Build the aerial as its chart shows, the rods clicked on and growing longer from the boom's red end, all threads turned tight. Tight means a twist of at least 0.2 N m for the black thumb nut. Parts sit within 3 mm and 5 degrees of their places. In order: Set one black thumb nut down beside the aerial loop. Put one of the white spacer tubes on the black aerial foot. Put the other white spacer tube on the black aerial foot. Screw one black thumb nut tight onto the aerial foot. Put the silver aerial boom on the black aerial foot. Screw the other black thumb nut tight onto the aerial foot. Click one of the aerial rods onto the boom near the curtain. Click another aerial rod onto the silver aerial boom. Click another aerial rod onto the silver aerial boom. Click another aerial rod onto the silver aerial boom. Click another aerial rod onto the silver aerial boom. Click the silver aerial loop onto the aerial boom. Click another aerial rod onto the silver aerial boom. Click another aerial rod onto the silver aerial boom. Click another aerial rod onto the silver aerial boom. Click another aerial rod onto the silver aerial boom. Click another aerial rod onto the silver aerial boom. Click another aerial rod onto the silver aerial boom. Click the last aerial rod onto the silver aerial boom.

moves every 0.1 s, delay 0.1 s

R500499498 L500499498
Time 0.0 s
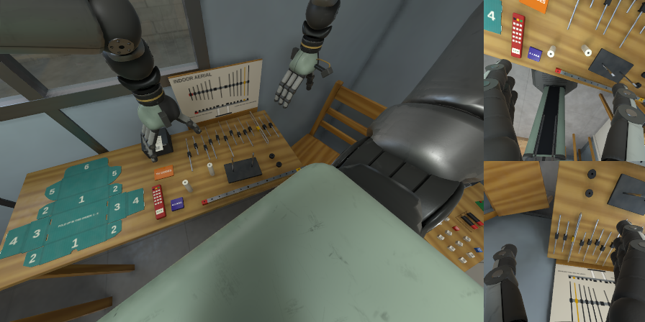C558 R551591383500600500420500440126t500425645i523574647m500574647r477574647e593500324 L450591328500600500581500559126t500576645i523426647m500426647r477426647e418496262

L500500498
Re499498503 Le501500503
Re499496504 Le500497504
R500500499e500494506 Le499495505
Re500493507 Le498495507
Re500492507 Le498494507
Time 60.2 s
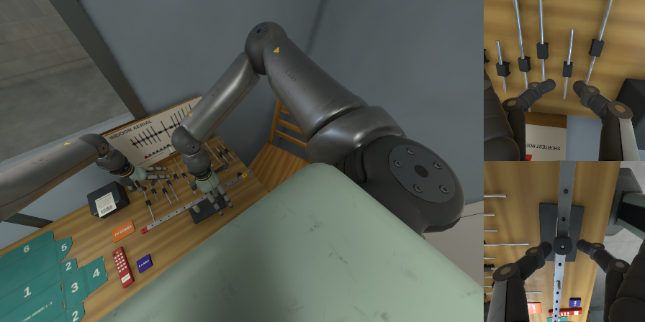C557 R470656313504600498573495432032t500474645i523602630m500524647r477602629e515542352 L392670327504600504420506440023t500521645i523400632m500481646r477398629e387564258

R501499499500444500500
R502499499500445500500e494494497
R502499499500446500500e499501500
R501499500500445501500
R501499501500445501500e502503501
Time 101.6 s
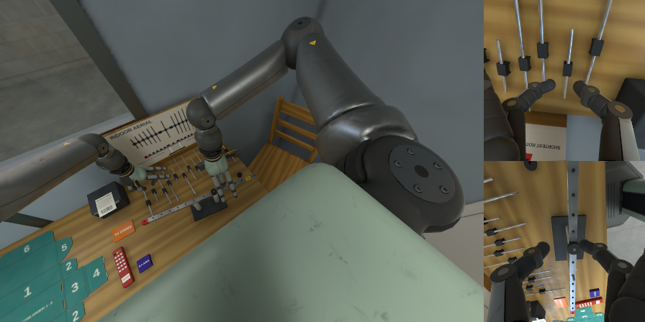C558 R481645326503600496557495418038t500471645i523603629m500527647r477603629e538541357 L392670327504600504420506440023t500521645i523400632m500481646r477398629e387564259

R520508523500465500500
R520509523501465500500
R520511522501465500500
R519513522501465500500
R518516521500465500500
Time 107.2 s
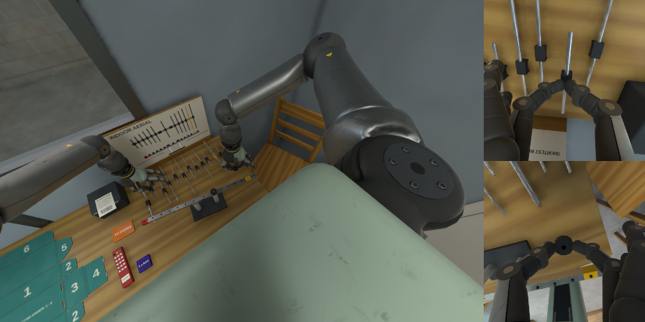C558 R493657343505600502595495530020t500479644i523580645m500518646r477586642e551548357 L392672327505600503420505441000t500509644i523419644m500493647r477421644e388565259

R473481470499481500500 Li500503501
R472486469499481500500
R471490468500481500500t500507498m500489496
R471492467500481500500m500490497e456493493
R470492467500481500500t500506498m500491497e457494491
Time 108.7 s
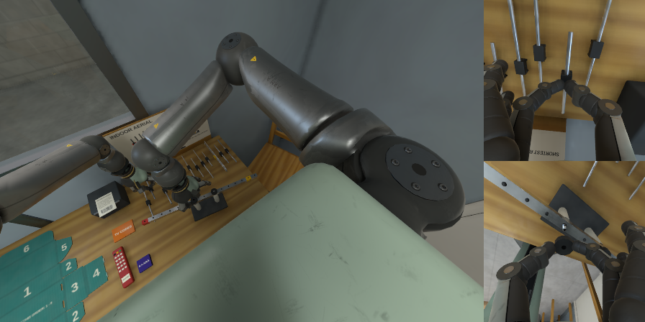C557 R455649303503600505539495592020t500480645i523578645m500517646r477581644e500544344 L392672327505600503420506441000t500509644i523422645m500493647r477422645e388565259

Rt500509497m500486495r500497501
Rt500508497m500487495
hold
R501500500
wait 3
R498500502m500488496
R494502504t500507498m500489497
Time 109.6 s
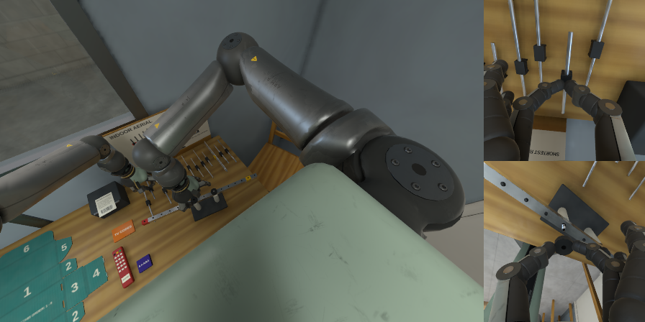C557 R455649303502600505539495592020t500479644i523578645m500518646r477577645e500544344 L392672327505600503420506441000t500509644i523422645m500493647r477422645e388565259

R494504504m500490497
R496506502t500506498m500491497
R498505501
R500505500t500505498m500492497r500501500
R501504500i500501500
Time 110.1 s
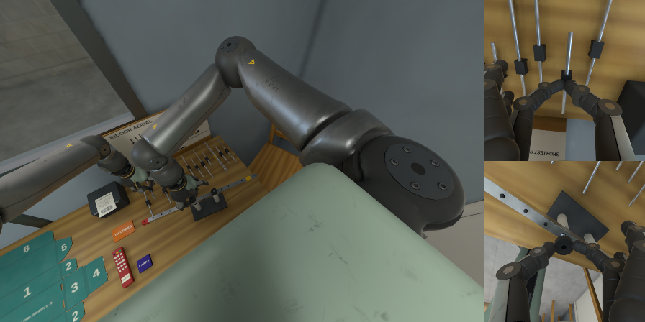C557 R452652305502600504539495592021t500479644i523578645m500518646r477577645e499545344 L392672327505600503420506441000t500509644i523422645m500493647r477422645e388565259

R501504499i500502500r500502499
R501504499t500505499i500502499
R501504499
R501504500i500501499r500502499
R501504500i500502499m500493498
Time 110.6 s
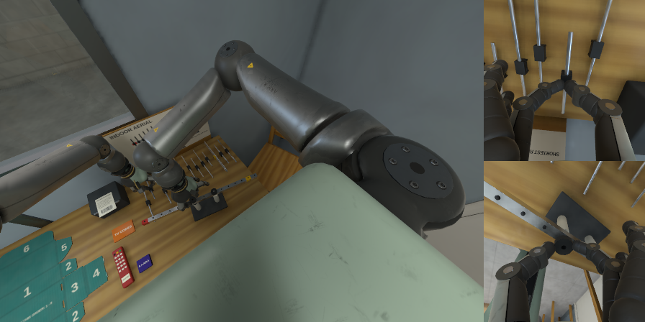C557 R452655305502600505539495592021t500479645i523580644m500518646r477580644e499547343 L392672327505600503420506441000t500509644i523422645m500493647r477422645e388565259

hold
hold
R502501499500522500500
R502501499500544500500i500501500r500502499
R501501500500553500500i500502499m500494498e502511501
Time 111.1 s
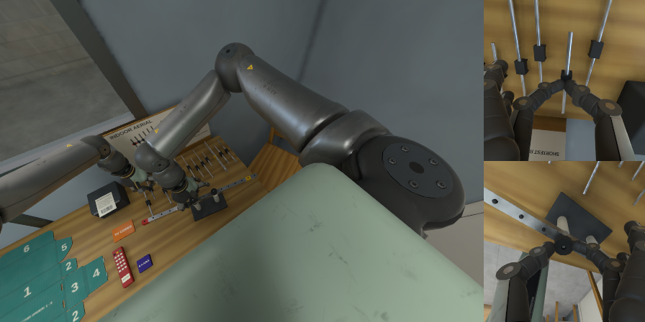C557 R452655305503600504550495586021t500479645i523581643m500518646r477581644e499549344 L392672327505600503420506441000t500509644i523422645m500493647r477422645e388565259

R501501500500554500500i500502499r500503499e500499500
R502501499501554500500t500504499i500502499r500502499
R502500499501554500500i500502499r500502499e502507501
R501501500500554500500e503502502
R501501500500555500500
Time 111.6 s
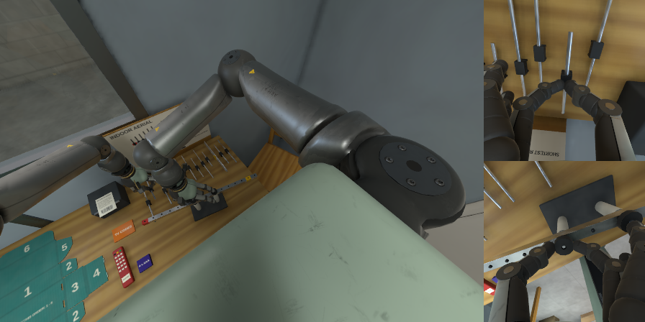C557 R452656305505600501600495496021t500479645i523584642m500518646r477584642e500552345 L392672327505600503420506441000t500509644i523422645m500493647r477422645e388566259

R502500500500554500500i500502499r500501499
R502500500500554500500m500494499e505502503
R501501500500554500500r500501499
R501500500500554499500e506507503
R502500500500554500500
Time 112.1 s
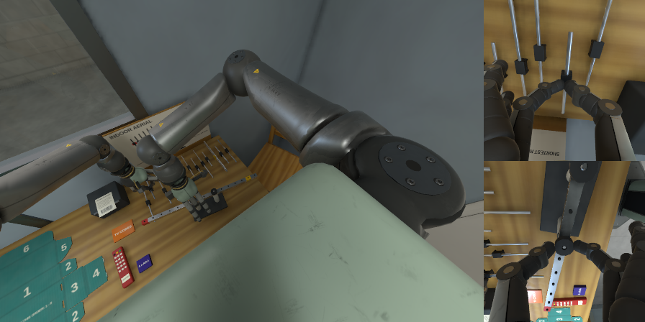C557 R452655305503600497559496419022t500479645i523586641m500519646r477585641e503553346 L392672327505600503420506441000t500509644i523422645m500493647r477422645e388565259

R502500500500553500500e506502503
R502501500500554500500e504500502
R502501500500553500500
R501500500500553500500e506509502
R501500500500554500500e502500501
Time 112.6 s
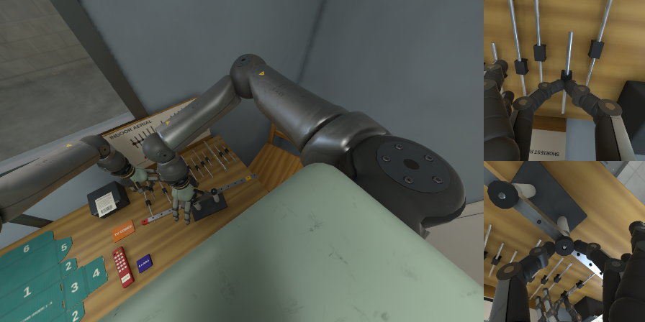C557 R452655305499600496465496406022t500479645i523586641m500519647r477586641e507556348 L392672327505600503420506441000t500509644i523422645m500493647r477422645e388565259

R501500500500554500500
R501500499500554500500e501504500
R501500500500553500500e498499499
R501500500501553500500e496500498
R501500500501553500500e495496498
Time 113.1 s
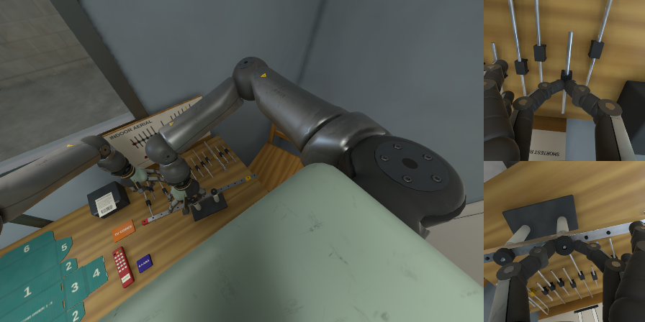C557 R451656305496600498402496479022t500480645i523586641m500519647r477586641e507557348 L392672327505600503420506441000t500509644i523422645m500493647r477422645e388565259

R501500500500550500500e494497497
R501500500500531500500
R502500500500511500500
hold
hold
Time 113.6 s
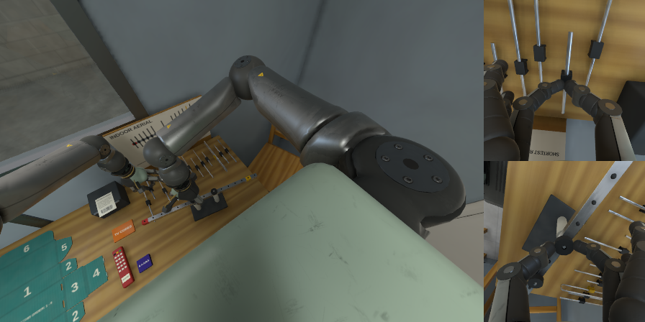C557 R452655305496600502411496545022t500479645i523586641m500519647r477586641e506556347 L392672327505600503420506441000t500509644i523422645m500493647r477422645e388565259

R501501500500498500500t500503499m500495498
R501501500500495500500t500501500m500498500
R501500500500486500500t500499500m500501500
R501500500500476500500
R501500500500462500500t500499500m500501500e500490501
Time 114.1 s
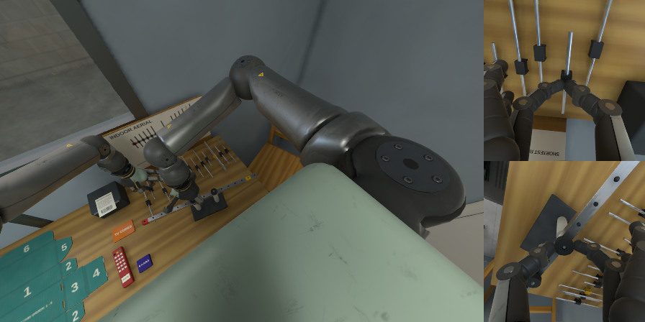C557 R451656305496600501407496536023t500479645i523586641m500519647r477586641e506556348 L392672327505600503420506441000t500509644i523422645m500493647r477422645e388565259

R501499499500450500500t500499500m500501500
R501498498500445500500t500496500m500503500
R500499498500445500500m500504500e495487498 Le503501503
R500499499500445500500t500498500i500501499r500501499
R500499499500445500500t500499500i500509495r500509495
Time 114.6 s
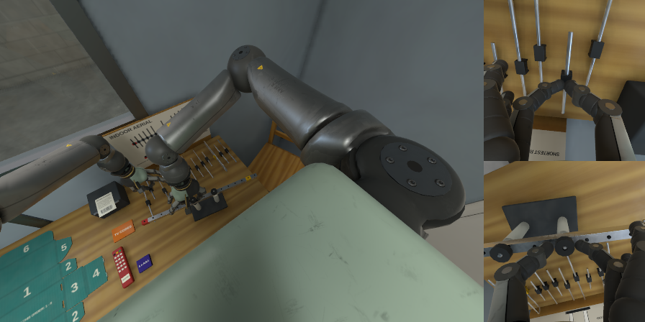C557 R452656305497600497418496443030t500475645i523586641m500523647r477586641e504548347 L392672327505600503420506441000t500509644i523422645m500493647r477422645e388565259

R501499499500445500500i500511493r500513492e492487495
R501499499500444500500i500512492r500512492
R501499499499445500500i500505496m500499500r500508494e490485493
R501499499499445500500
R501499499500445501500i500504497r500503498e488484490
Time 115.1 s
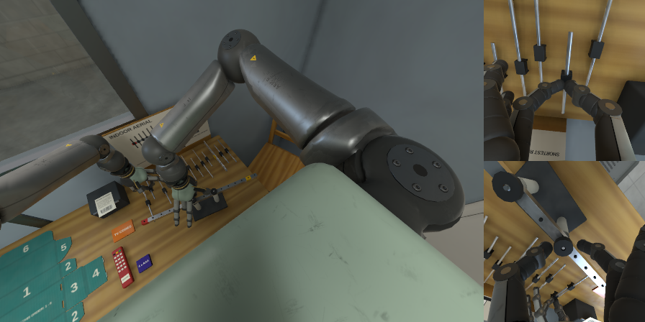C558 R452656305501600496496496400032t500475645i523597634m500524647r477600632e500542344 L392672327505600503420506441000t500509644i523422645m500493647r477422645e388565259

R501500499500445501500i500504496 Le503499503
R501499499500445500500
R500499499500445500500i500504496r500501499
R501500499500445500500i500504496
R501499499500445501500i500504496
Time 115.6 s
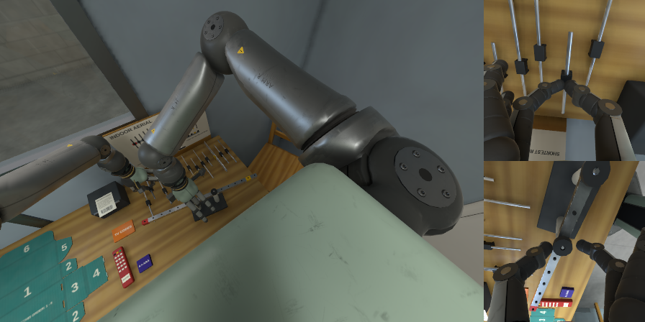C557 R452656305505600498589495454031t500475645i523599633m500524647r477602630e492532337 L392672327505600503420506441000t500509644i523422645m500493647r477422645e388565259

R501499499500445501500e494492493
R502499500500445500500e496498496
R502499500500445500500e498499498
R501499500500444500500i500504496e498498498
R501499500500445500500e500500500
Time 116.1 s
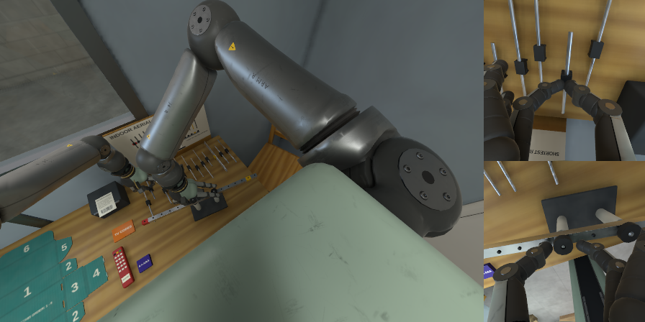C557 R452656305504600503590495544031t500475645i523598633m500524647r477602629e490529335 L392672327505600503420506441000t500509644i523422645m500493647r477422645e388565259

R501499500500445500500e500499500
R501500499500445500500e502500502
R501500499500444500500i500504496e504504505
R501500500500444500500e510512512
R501499500500448501500
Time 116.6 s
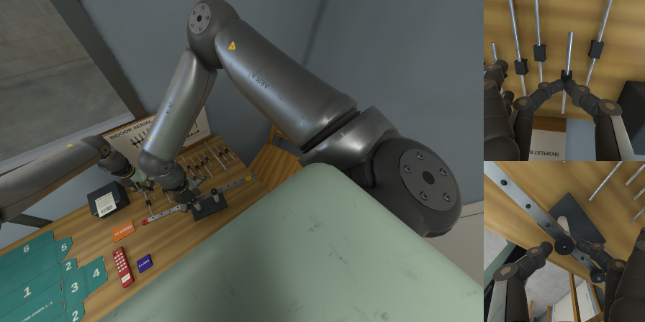C557 R452656305501600505509495599031t500475645i523598633m500524647r477602629e491529335 L392672327505600503420506441000t500509644i523422645m500493647r477422645e388565259

R502500500500468500500
R501499500500489500500i500504496
hold
hold
R501499499t500502500i500505495m500498500
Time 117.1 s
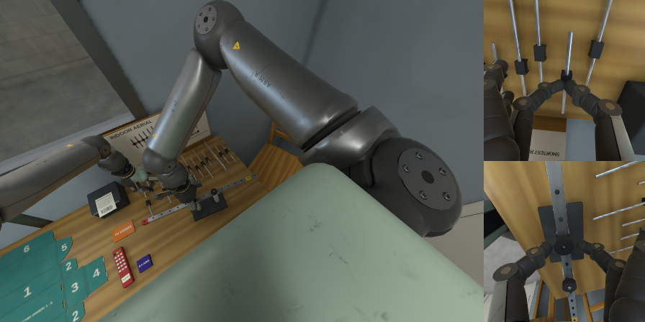C557 R452656305498600504460495592031t500475645i523598634m500524647r477602629e492530337 L392672327505600503420506441000t500509644i523422645m500493647r477422645e388565259

R501499499500502500500t500505500m500494500
R501499499501506500500t500505500
R500499499501512500500t500504499i500504497m500494498r500499501
R500498499501523500500t500505499i500501499m500493498r500494505
R501498499501535500500i500498501m500493498
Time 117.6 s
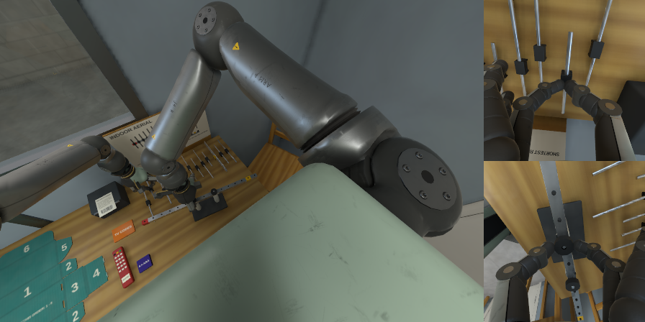C557 R452656305499600505469495595023t500478645i523598633m500519647r477602630e492531336 L392672327505600503420506441000t500509644i523422645m500493647r477422645e388565259

R500498499501544500500t500505499i500496503r500494505
R500498500501550500500i500494505r500494505
R501499500501552500500i500493505r500493505
R501499500500553500500i500495504r500496503
R501499500500552500500i500498501r500499500
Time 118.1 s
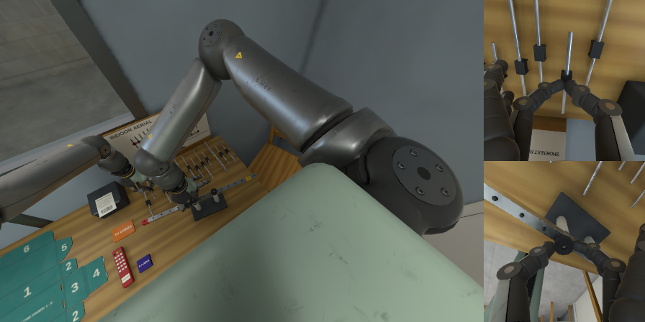C557 R452656305504600506548493588022t500479645i523593637m500519647r477593637e493538339 L392672327505600503420506441000t500509644i523422645m500493647r477422645e388565259

R501499500500552499500i500499500r500499500
R501499500500552499500i500502499
R501499500500553500500m500494498r500497502
R501499500501553500500e508513507
R501499500500552499500t500504499i500505496m500495498r500499501
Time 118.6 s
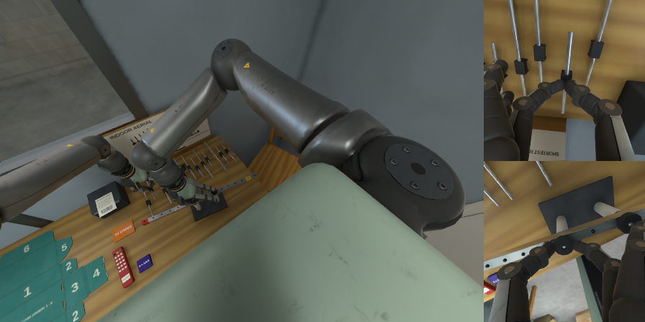C557 R452656305507600500599493510022t500479645i523590639m500519647r477590639e498547343 L392672327505600503420506441000t500509644i523422645m500493647r477422645e388565259

R501499500500552499500
R502499500500552500500r500501499
R502499500501552500500m500494498
R502499499500552500500m500493498e510510505
R502499499500553500500i500503497r500499501
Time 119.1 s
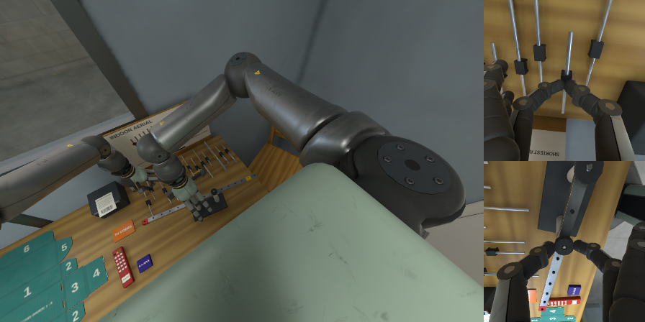C558 R452656305505600494564493424022t500479645i523591639m500519647r477589639e504554346 L392672327505600503420506441000t500509644i523422645m500493647r477422645e388565259

R502499499500552499500r500498501e508502504
R501499500500552499500t500505498
R501499499500552500500t500504498m500495498e508507503
R502499499500552500500t500503499i500505496m500495498r500501499
R501499499500552500500i500506496r500503499e505503502
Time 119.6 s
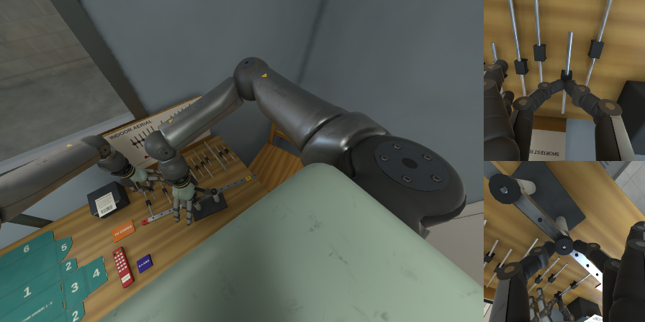C557 R452656305498600493472493404022t500479645i523589640m500519647r477587640e509558349 L392672327505600503420506441000t500509644i523422645m500493647r477422645e388565259

R501499499500552500500t500504499m500493498r500502499e501497501
R501498499500552500500i500504497
R501499499500552500500r500498501e497497499
R501499499500552500500r500498501e496495499
R501499499500553500500e492492497
